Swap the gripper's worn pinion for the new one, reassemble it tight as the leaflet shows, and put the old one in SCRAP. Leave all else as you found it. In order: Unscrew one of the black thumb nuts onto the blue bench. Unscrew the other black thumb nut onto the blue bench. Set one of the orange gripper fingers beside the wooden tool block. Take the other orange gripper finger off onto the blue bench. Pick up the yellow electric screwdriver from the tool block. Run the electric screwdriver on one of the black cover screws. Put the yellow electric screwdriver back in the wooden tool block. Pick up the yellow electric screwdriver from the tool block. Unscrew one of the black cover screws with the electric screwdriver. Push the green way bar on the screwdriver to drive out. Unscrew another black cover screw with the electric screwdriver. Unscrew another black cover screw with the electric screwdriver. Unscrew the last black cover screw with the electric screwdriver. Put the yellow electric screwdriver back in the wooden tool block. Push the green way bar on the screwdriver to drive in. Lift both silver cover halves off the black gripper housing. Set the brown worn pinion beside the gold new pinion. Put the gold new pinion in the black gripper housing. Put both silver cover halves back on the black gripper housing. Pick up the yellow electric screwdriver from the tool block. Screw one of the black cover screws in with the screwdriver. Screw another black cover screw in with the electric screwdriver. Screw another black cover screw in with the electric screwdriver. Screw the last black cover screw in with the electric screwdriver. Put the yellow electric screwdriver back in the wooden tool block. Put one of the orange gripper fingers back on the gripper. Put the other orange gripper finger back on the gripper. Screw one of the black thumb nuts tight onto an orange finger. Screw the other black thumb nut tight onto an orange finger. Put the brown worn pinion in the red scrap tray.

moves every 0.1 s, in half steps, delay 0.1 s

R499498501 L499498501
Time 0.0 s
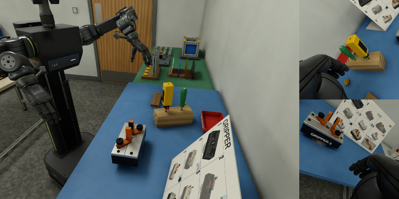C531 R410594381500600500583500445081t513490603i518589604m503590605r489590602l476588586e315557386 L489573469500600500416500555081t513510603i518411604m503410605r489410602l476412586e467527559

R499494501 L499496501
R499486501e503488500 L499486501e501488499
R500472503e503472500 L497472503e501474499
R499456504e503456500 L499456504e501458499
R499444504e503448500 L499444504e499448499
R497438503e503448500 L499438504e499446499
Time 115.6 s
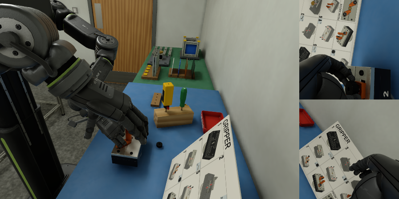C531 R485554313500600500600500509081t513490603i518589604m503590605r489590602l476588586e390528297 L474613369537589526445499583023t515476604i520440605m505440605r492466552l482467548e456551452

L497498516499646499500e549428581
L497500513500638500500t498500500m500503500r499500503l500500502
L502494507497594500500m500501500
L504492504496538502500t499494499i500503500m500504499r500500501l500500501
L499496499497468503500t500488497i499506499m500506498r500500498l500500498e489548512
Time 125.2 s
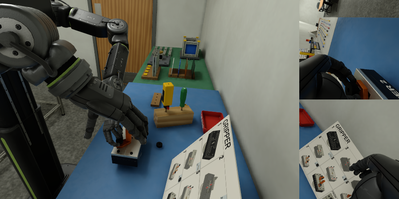C531 R485554313500600500600500509081t513490603i518589604m503590605r489590602l476588586e390528297 L474613369544589488528499596022t513475604i520441604m506440604r492466554l482467549e463537462

L502492491497360497500m499507499r500500498l501499498
L502494491498368496500i500505499r500500498
L501496493500382497500r500500498l500500498e451518392
L501496496500402497500r500500498l500500498e477438381
L503496500498436496500e494420407
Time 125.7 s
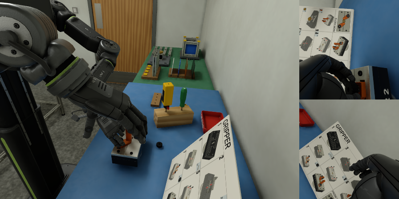C531 R484554313500600500600500509081t513490603i518589604m503590605r489590602l476588586e390528297 L474613369535590528440499580021t514474604i520442605m505440605r492466551l483467546e452556449

L504494504500466494500m500507498r499499498
hold
hold
hold
L498498509500550500500t499492497i499504499m500505498r500499499l500499499e520520553
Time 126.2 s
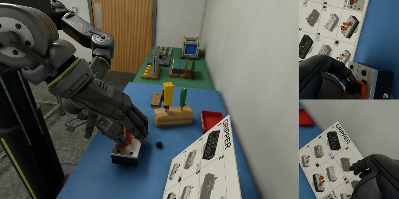C531 R485554313500600500600500509081t513490603i518589604m503590605r489590602l476588586e390528297 L474613369527589537419500559021t514474604i520442605m505440605r491466548l482467544e451546438

L496498510501598501500t500498500i500501500m500501500r500500499l500499500e532544611
L498496514500632500500t500501500i500499500m500499500r500501500l500500501e541532638
L500496516499642499500t500501500i500498500m500498500r500500501l500501501e543490624
L498498514499646499500e548430585
L496498510497638500500t498501500i499499500m500503500r500500507l500501506e544382531
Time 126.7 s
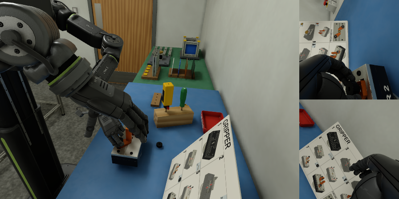C531 R485554314500600500600500509081t513490603i518589604m503590605r489590602l476588586e390528297 L474613370543589514473498596024t514476604i520440605m505439605r492466548l482466544e458550457

L502494507496594502500t499502500m500505500e530396500
L504492504496538502500
L499494499499468501500t500497499i500501500m500500499e489548512
L494496498500412500500t500492499i500503500m500502499r500500499l501499499e469602502
L498494496499372499500t501488497i500505499m500504498r500500497l501500498
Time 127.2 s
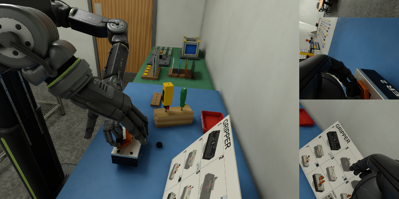C531 R485554313500600500600500509081t513490603i518589604m503590605r489590602l476588586e390528297 L474613369543589488529499596025t513478604i519439605m505442605r492466555l482467550e463537462

L502490491496360496500t501488497i500505499l501500498
L502490491496364496500t501489497m500508498r500500498l501500498e432582408
L498494490500378497500i499505499m500508497r500500498l501500498e457496379
L500494494500402497500t500488496i499505499m499509497r500500498l500500498e481424376
L503490500500438494500t500487496i499505499r500500498l500500498e496414408
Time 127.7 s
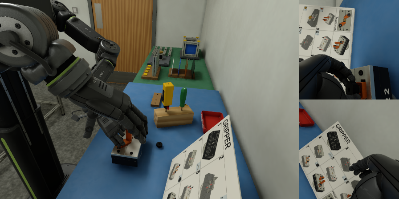C531 R484554313500600500600500509081t513490603i518589604m503590605r489590602l476588586e390528297 L474613369534590528438499579021t513475604i520442605m506441605r492466552l483467547e452556449

L504490504r500500498l500500498
Lr500500498
hold
hold
L499492504r500499499l500499499
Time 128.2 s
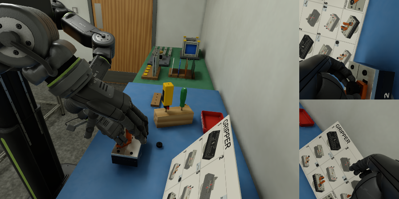C531 R485554313500600500600500509081t513490603i518589604m503590605r489590602l476588586e390528297 L474613369527589536419500559021t514475604i520442605m505441605r492466549l482467545e452545438

L500490503
hold
hold
Lt498488496m500508497r499499499l500499499
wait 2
L495498506500548500500t498494499i500503500m500504499e519520551
L495502509500598500500t500499500i500500501m499500500r501500501l500501501e530546607
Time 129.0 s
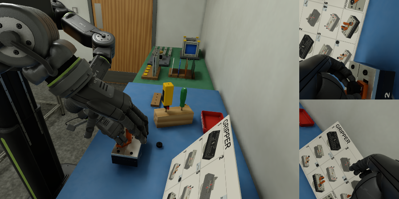C531 R485554313500600500600500509081t513490603i518589604m503590605r489590602l476588586e390528297 L474612369527589536420500560021t514475604i520442605m505441605r491465547l482465543e452545438

L495500514500634500500t500501500i500499500m500499500e539534637
L500498516499642499500t500501500i500498500m500498500e543490621
L498500514499646499500e546432581
L496500510497638500500t498500500i500501500m501501500r499502507l501501506e543382527
L502494507497594500500t499494498i499504499m500504499e528396495
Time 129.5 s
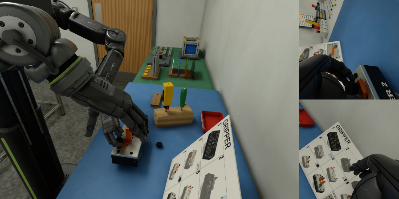C531 R485554314500600500600500509081t513490603i518589604m503590605r489590602l476588586e390528297 L474613370546589499506498600025t514477604i520440605m505439605r492465548l482466544e460546460

L504490504496538502500t500488497i499506499m500506498r500500503l501500502
L499494499499468501500t500486496i499507499m500507498r500500498l500500498e489548512
L496494496497412500500m500507498e470604503
L500492494499374499500t498487496m500507498r500500498l500500498
L504490493496360496500t500487496i500505499m500508498r500500498l501499498
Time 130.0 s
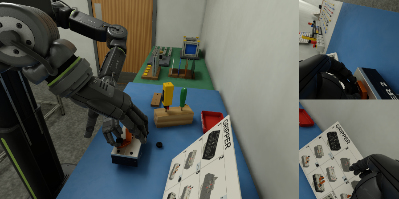C531 R485554313500600500600500509081t513490603i518589604m503590605r489590602l476588586e390528297 L474613369545590500504498600020t514475604i520443605m505441605r492466552l482467547e462542462

L504490493498368496500i499506498r500500498
L500494494500384497500r500500498l500499498e451520395
L498496496500402497500e475440381
L500494500498436496500e493422408
Li500504499r500499499l500499499
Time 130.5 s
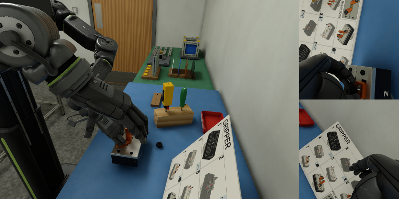C531 R485554313500600500600500509081t513490603i518589604m503590605r489590602l476588586e390528297 L474613369529589534425499566019t513474604i519444605m505441605r492466549l482466544e452552444

L500494503500490497500
hold
Lt501487496r500499499
L499492501
L497470503e509462490
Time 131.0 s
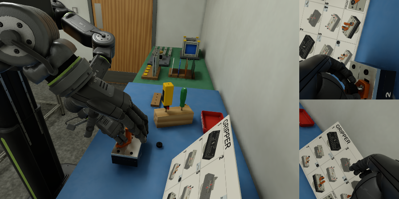C531 R485554314500600500600500509081t513490603i518589604m503590605r489590602l476588586e390528297 L474612369527589536420501560019t513474604i520444605m505441605r492465548l482465543e452545438

L492454503500506500500e517442493
L469468507500526500500e522464520
L444498512501550501500e520516547
L427526516501568501500e514558569
L424544516500574500500e505576576
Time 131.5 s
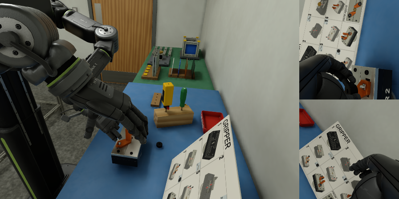C531 R485554313500600500600500509081t513490603i518589604m503590605r489590602l476588586e390528297 L468608369534589531432500574019t514474604i520444605m505441605r492465547l482465543e455539441

L433562515500568500500e491584570
L444580512500556500500e478588558
L464600508500540500500e467586540
L482610505500526500500e462576522
L493598505e461564511
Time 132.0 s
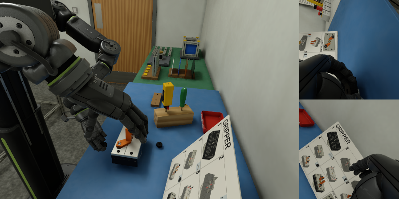C531 R485554313500600500600500509081t513490603i518589604m503590605r489590602l476588586e390528297 L457624371544589514470500595019t514474604i520444605m505441605r492465547l482465543e453557455

L496576504t501491497i499503499m500506498e462554507
L497548503t500497500i500501500m500502500e472536505
L497526503t500501500i500499500m500499500
Lt500501500i500499500m500498500
Lt500501500i500498500m500498500
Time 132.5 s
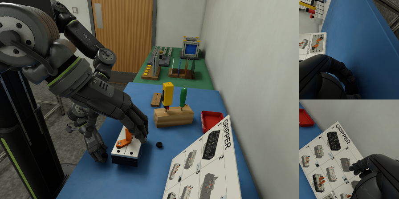C531 R485554313500600500600500509081t513490603i518589604m503590605r489590602l476588586e390528297 L457637371544589513473500596022t514476605i520443605m505440606r492465547l482465543e446567456

Lt500502500i500497500m500498500
Lt500507500i500493500m500495500r500500501l500500501
Lt499507500i500492501m500497500r500502503l500502502
Lt499506500i500492501m500499500r500501505l501503503
Li500494501m500501500l500501504
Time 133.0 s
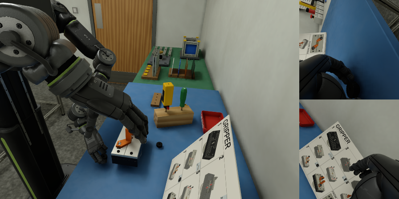C531 R485554313500600500600500509081t513490603i518589604m503590605r489590602l476588586e390528297 L456637371544589513473500596034t513483604i520437605m506435606r492466550l482466544e446568456

Li500495500r500500502l500500503
Lr500500502l500500502
L499494501
L499470501i501499500r500500502l500500501
L502440504499500501500t500497500i501502500m500504500r500500502l500500502
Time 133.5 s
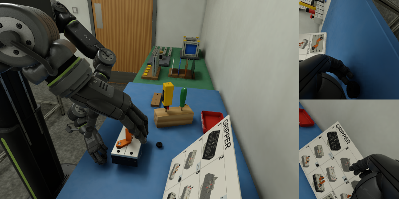C531 R485554313500600500600500509081t513490603i518589604m503590605r489590602l476588586e390528297 L456637371544589513473500596038t513485604i520432605m505436606r492466554l482467548e446568456

L506410508499504504500t500495500i500509500m500506500
L515390513499508507500i500511500m500506500e550438525
L522376517501510511500t500496500i500505500m500504500e556422531
L530370521501512514500t499500500i500502500m500501500e556412539
L537376525500514516500t500496499i499502500m500503499e549412544
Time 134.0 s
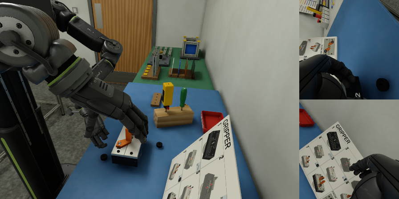C531 R485554313500600500600500509081t513490603i518589604m503590605r489590602l476588586e390528297 L459616373540591510477499597025t513479605i520441605m505443606r492466555l482467550e454558461

L550390531500518521500t500499500i500503500m500501500
L571416544501528533500t500496499m500503499
L590440556500540545500t501491498i500504499m500504499r500500498l501500498
L611462564498544554500t500501500i500501500m500499500r499500500l501500500
L617476561493542553500i500499500r500500501
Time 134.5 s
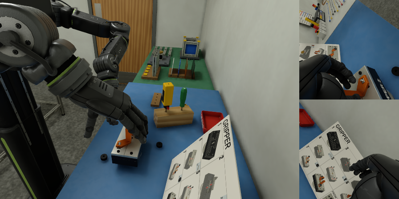C531 R485554313500600500600500509081t513490603i518589604m503590605r489590602l476588586e390528297 L475597383516599505503495600015t513473603i520445605m505446605r492466554l482467549e464536477

L585486543491530537500r500500501l500500501
L541492523
L509496508
hold
hold
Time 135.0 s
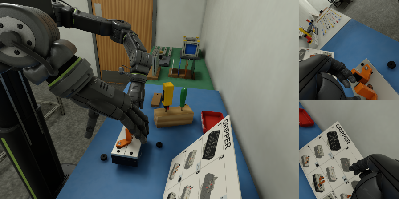C531 R485554313500600500600500509081t513490603i518589604m503590605r489590602l476588586e390528297 L485595388500600500516500599022t513478604i520443605m505444605r492466556l482467550e464537478

L495516490
L496534480500498500500
L493546478500496500500
L493546483t500498500i500502500m500503500
L495538493t500496500i500504500m500505500
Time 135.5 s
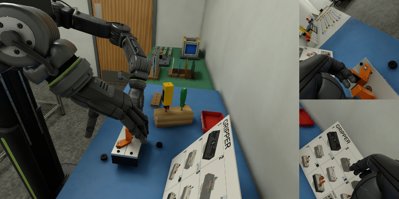C531 R485554313500600500600500509081t513490603i518589604m503590605r489590602l476588586e390528297 L485601385499600500515500599022t513478604i520443605m505444605r492466556l482467550e463540475

L497530500i500504500m500505500
Lt500496500i500504500m500505500
L497508503i500504500m499500500
Lt500502500i500504500m500499500
Lt500497499i499501499m500503499
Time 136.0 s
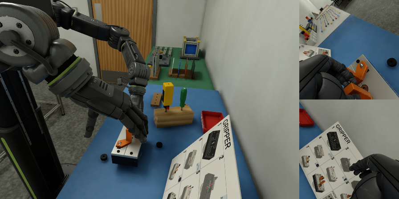C531 R485554313500600500600500509081t513490603i518589604m503590605r489590602l476588586e390528297 L485606384500600500514500599014t513475604i520448605m505448605r492466556l482467550e462543473

Lt501488496i499504498m500507497r500500498l500500498
Lt502480493i498507497m500509496
Lt502479493i499508497m499510496r500500497l501500498
Lt502481493l501500498
Lr500500498
L497494503r500500498l500500498
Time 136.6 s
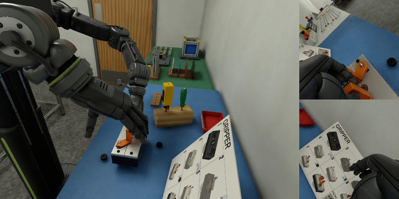C531 R485554313500600500600500509081t513490603i518589604m503590605r489590602l476588586e390528297 L485606384500600500514500599011t513473604i520449605m505450605r492466553l483467548e462544473

L497470503r500500498l500500498
L499444504
L501430517m500510495r500500498l500499498
L505436537e509464535
L512460574e504476562
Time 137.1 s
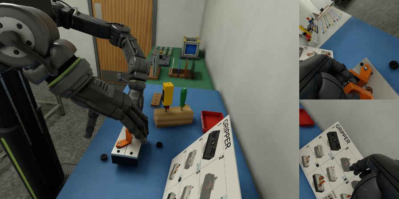C531 R485554313500600500600500509081t513490603i518589604m503590605r489590602l476588586e390528297 L485599385500600500514500599011t513473604i520449605m505450605r492466550l482467545e463540475

L519490608500502500500t501482493r500499498l500499499e494492585
L522524623e484512590
L521552618e478526579
L518578607e475542558
L516596594501502501500r499499499e473548543
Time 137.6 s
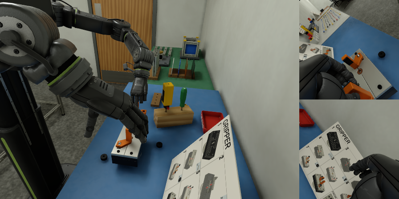C531 R485554314500600500600500509081t513490603i518589604m503590605r489590602l476588586e390528297 L489598405501600500515500599011t513473604i520449605m505450605r492465548l482465543e462539493

L514606587e472554529
L513606579500502500500e473552519
L508592558e480546504
L505574534t500486495i499506498m500508496
L501550514t500495499i500502500m500503499
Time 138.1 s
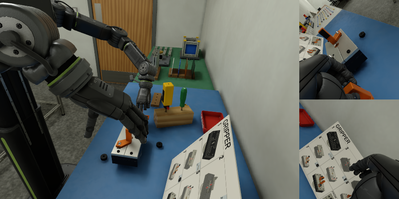C531 R485554313500600500600500509081t513490603i518589604m503590605r489590602l476588586e390528297 L493621424500600499516501599011t513473604i520449605m505450605r491465547l482465543e455551499

L499530504t500501500i500499500m500499500
Lt500501500i500499500
Lt500501500i500498500m500498500
Lt500502500i500497500m500498500
Lt500505500i500495500m500493500r500501501l500500501
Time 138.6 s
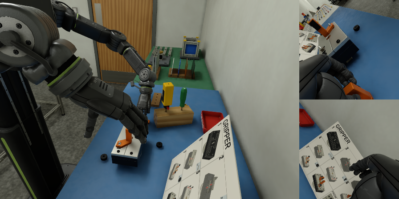C531 R485554313500600500600500509081t513490603i518589604m503590605r489590602l476588586e390528297 L493627425500600500516500599016t513475604i520447605m506447605r491465547l482465543e454553498

L499500501r500502503l500501503
Lt500503500i500497500r500501505
Ll501501504
Li500499500r500500502l501501503
Lr500500502l501501503
